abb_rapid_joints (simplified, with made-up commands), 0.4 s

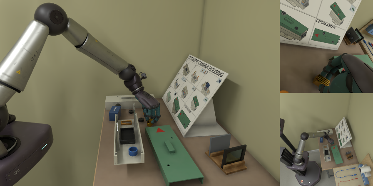R joints -63 44 -13 86 -37 47 99, 475 391 31, 0 0 -100, 94 -34 0, 16, tips 15 30 125, 24 61 126, 6 61 125, -10 40 66, -21 39 60. Torso joints 647. Base. Camera 577 -389 455, -18 92 -35, 98 19 0
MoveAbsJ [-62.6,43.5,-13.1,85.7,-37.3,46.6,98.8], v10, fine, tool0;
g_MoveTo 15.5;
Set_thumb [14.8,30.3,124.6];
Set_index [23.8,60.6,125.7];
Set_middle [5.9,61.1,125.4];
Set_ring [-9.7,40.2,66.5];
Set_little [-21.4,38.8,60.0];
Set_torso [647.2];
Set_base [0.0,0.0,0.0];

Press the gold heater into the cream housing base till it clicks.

MoveAbsJ [-62.5,42.9,-12.9,85.1,-36.7,48.3,98.5], v10, fine, tool0;
g_MoveTo 0.0;
Set_thumb [17.8,58.8,112.4];
Set_index [21.6,47.4,120.4];
Set_middle [5.5,49.1,119.1];
Set_ring [-9.7,40.2,63.5];
Set_little [-20.4,38.8,57.0];
